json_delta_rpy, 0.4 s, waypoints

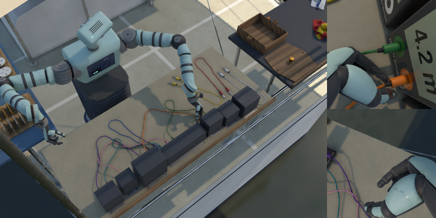R 440 -422 218, 56 66 -50, 18 -68 -71, 18, tips 13 18 105, 13 61 105, 5 37 62. L 705 297 39, 71 -54 -45, 1 -64 77, 7, tips 12 -25 104, 14 -53 105, 6 -36 59. Base. Camera 1367 -399 1628, -45 30 -84, 60 80 -3

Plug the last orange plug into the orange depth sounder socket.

{"right": {"position": {"x": -2.4, "y": -0.3, "z": 1.0}, "rotation": {"roll": 0.0, "pitch": -0.1, "yaw": 0.0}, "grip": 0.24, "thumb": {"thumb_x": 0.1, "thumb_y": 0.1, "thumb_z": 0.0}, "index": {"index_x": 0.0, "index_y": 0.0, "index_z": 0.1}, "middle": {"middle_x": 0.0, "middle_y": 0.1, "middle_z": 0.5}}, "left": {"position": {"x": -5.4, "y": 0.2, "z": 2.3}, "rotation": {"roll": -0.1, "pitch": -0.2, "yaw": 0.0}, "grip": 0.24, "thumb": {"thumb_x": 0.2, "thumb_y": 7.7, "thumb_z": 0.1}, "index": {"index_x": -1.1, "index_y": -8.1, "index_z": -0.2}, "middle": {"middle_x": 0.0, "middle_y": -0.3, "middle_z": 3.4}}, "base": {"forward": -0.4, "left": 0.0, "turn_left": 0.0}}
